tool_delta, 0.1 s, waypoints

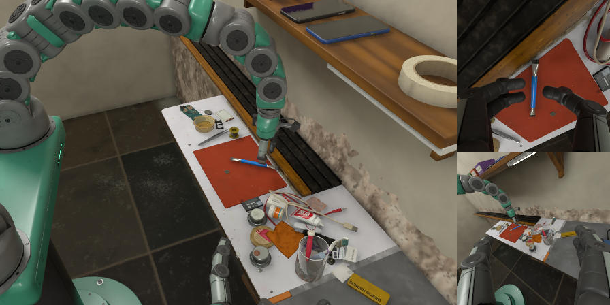R 52 459 272, 41 30 86, 82 28 -49, 126, tips 0 -75 146, 12 74 147, -12 74 147. L 102 716 811, 0 100 0, -31 0 -95, 24, tips 0 21 130, 12 -20 131, -12 -20 131. Camera 761, 0 65 76, 100 0 0

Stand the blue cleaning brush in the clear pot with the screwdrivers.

R500500500 L497501515500501500501t500500500i500500500m500500500
